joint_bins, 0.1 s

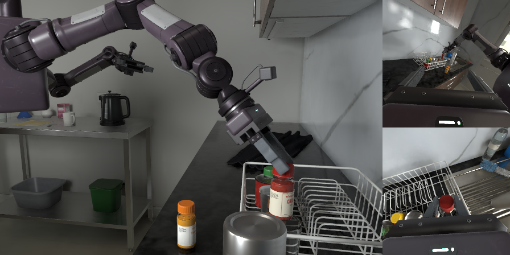R joints 116 26 111 80 34 -7 36, 397 -802 230, 34 -59 -74, -87 -50 0, 38. L joints 52 41 -30 96 -65 41 -115, 498 34 409, -12 -99 -7, -97 10 24, 110. Torso joints 812. Camera -61 -1167 404, 56 81 -19, 82 -57 0

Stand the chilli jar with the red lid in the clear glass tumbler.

122 130 133 126 124 124 129 47 128 128 128 128 128 128 128 255 128
